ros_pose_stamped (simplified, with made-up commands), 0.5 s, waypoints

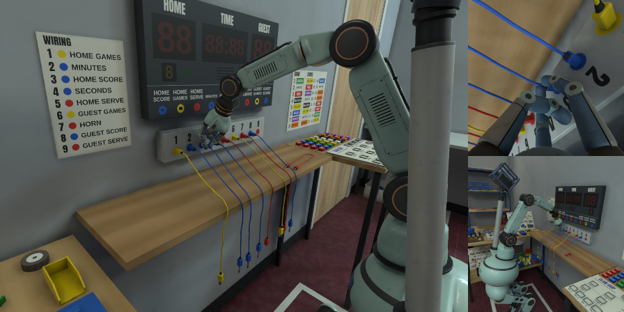R 590 83 991, 48 -1 -88, 88 0 48, 17, tips 0 27 99, 10 -6 145, -8 -6 145. Base. Camera -92 719 1262, 62 -72 -32, -74 -67 5
pose: {position: {x: 0.5897, y: 0.0826, z: 0.9915}, orientation: {x: 0.687, y: 0.684, z: 0.173, w: 0.176}}
gripper: {position: 0.0166}
thumb: {thumb_x: 0.0000, thumb_y: 0.0272, thumb_z: 0.0990}
index: {index_x: 0.0097, index_y: -0.0063, index_z: 0.1451}
middle: {middle_x: -0.0082, middle_y: -0.0060, middle_z: 0.1449}
base: {forward: 0.0000, left: 0.0000, turn_left: 0.000}

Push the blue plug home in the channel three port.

pose: {position: {x: 0.5983, y: 0.0828, z: 0.9897}, orientation: {x: 0.687, y: 0.682, z: 0.177, w: 0.179}}
gripper: {position: 0.0217}
thumb: {thumb_x: 0.0000, thumb_y: 0.0279, thumb_z: 0.0990}
index: {index_x: 0.0144, index_y: 0.0009, index_z: 0.1426}
middle: {middle_x: -0.0144, middle_y: 0.0017, middle_z: 0.1432}
base: {forward: 0.0002, left: 0.0000, turn_left: 0.000}
